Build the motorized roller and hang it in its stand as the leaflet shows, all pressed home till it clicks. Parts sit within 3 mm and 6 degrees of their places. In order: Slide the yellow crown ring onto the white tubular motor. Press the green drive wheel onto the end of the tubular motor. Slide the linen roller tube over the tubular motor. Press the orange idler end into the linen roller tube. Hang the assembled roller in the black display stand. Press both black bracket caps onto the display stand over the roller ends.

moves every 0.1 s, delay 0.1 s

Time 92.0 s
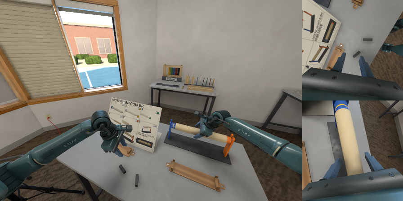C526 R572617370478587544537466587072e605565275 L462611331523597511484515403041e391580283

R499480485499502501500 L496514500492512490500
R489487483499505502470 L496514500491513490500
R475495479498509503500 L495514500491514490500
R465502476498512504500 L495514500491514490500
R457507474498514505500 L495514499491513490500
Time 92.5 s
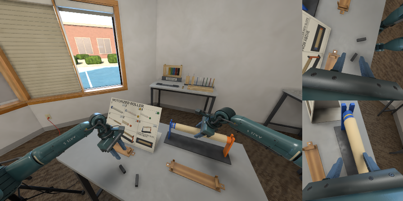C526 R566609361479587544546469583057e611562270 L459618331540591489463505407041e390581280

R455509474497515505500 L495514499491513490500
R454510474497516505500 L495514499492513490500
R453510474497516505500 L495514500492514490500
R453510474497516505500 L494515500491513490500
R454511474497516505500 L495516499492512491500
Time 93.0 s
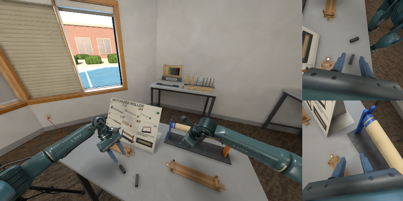C526 R542614348485588546570477568042e608567272 L457625331551578464442500419041e395584283

R454511474498516505500 L497519497493510492500
R454510474498516505500e473516513 L499521496495508494500
R454510474497516506500 L501521497497505497500
R454510474497516505500 L503518497
R454511474497516505500 L503513498
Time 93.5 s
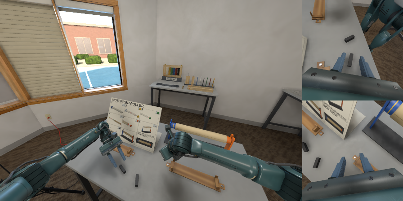C526 R517620334490588546588487545042e594576279 L456635329553568449431500428041e403588287

R454510474498516505500 L501507499
R455511474498516505500 L500503500
R455511474497515505500e456511506
R456513476497515505500e459498511
R460515478498514504500e462490514
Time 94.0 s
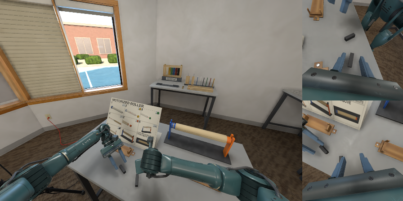C526 R493626320495590544598496518042e571586282 L456638329553568449431500428041e404589287

R469518484498511503500e470492509
R479520490499507503500e478501501 L500499500
R489520496499504502500
R496518499
R500512502
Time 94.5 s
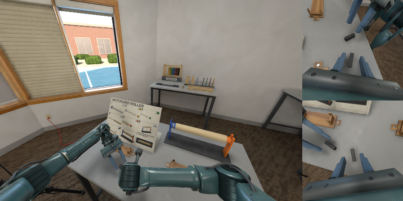C526 R481635314498590542600501503042e557585285 L456638329553568449431499428041e404589287

R500507501
hold
R500500500
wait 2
R500505502 L501505499
R500511505 L503510497501501500500
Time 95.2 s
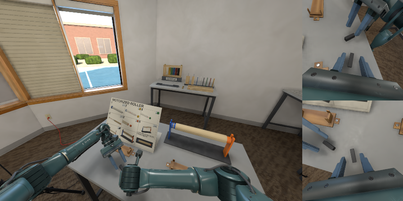C526 R481638315498591542600501503042e557586285 L456638329553568449431499428041e404589286

R499517506500500499500e496499501 L504516497
R499519505e496495504 L503518498
R500516503e497496502 L501516498
R500511501e499500499 L500510499
R500505500e499501499 L500504500
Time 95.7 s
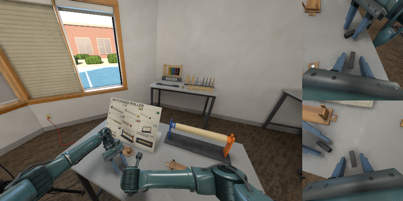C526 R481646317499591543600500503042e555585285 L458645327552568449430500428041e406591286

hold
R500500500
R500500500500500500460 L500500500500500500460
R500500500500500500460 L500500500500500500460
R500500500500500500461 L500500500500500500460
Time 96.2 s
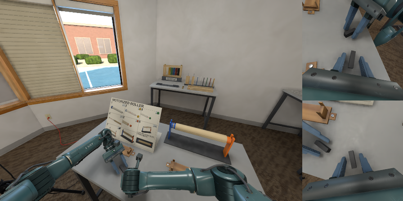C526 R481647317499590543600500503034e555586285 L458646328552568449430500428036e406591286

hold
hold
hold
hold
hold
R500493500 L500492500
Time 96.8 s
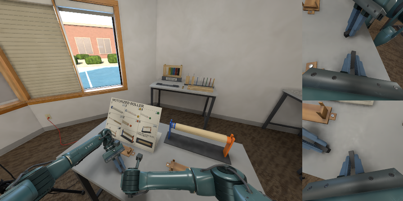C526 R481647317499590543600500503012e555586285 L458646328552568449430500428013e406591286

R501485500 L501484501
R507479502500501500500 L506478503500497499500
R516477503500502500500 L512476505500492499500
R530478506500503500500 L519477508500487500500
R542479508500504500500 L525480511500484500500
